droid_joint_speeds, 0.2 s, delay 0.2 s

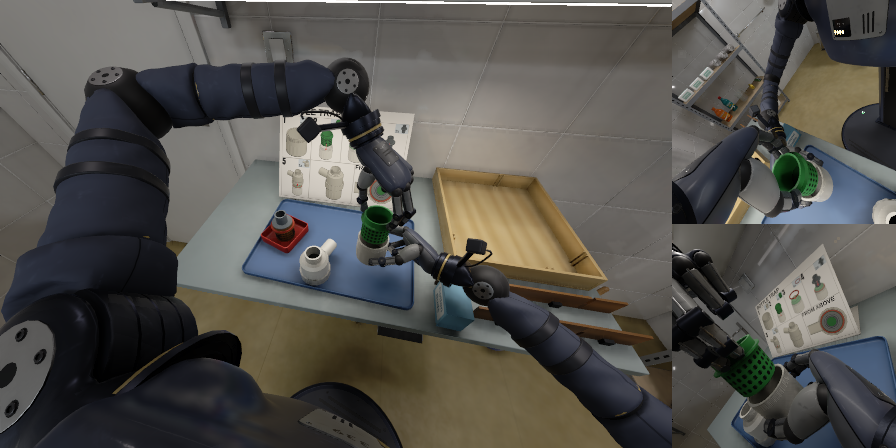R joints 44 33 -66 109 -93 22 -132, 434 103 122, -41 88 -24, 91 43 0, 61, tips 16 8 125, 24 83 125, 6 84 125, -10 42 56, -22 42 50. L joints 112 48 -101 107 133 -67 -50, 431 106 228, 0 1 -100, 23 97 1, 50, tips 15 -15 124, 24 -79 125, 6 -80 126, -10 -42 56, -22 -42 51. Torso joints 623. Camera 121 37 534, 60 31 -74, 46 -89 0

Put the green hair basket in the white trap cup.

[0.00, 0.00, 0.00, -0.01, 0.01, 0.00, -0.01, 0.52, 0.000, 0.000, 0.000, 0.000, 0.000, 0.000, 0.000, 0.000, 0.000, 0.000, 0.000, 0.000, 0.000, 0.000, 0.000, 0.04, 0.17, -0.05, 0.25, -0.15, 0.27, -0.04, 0.64, 0.000, 0.000, 0.000, 0.000, 0.000, 0.000, 0.000, 0.000, 0.000, 0.000, 0.000, 0.000, 0.000, 0.000, 0.000, 0.000]
